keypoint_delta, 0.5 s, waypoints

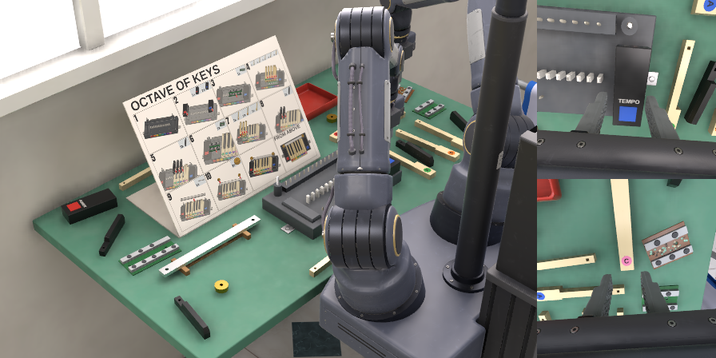R 291 1053 1854, 0 100 0, 71 0 71, 35. L 223 1053 1551, 0 100 0, 73 0 69, 47. Base. Camera 1132, -1 59 81, 100 2 0

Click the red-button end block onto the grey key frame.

R500500500 L397466444501504487477497504 B500500500
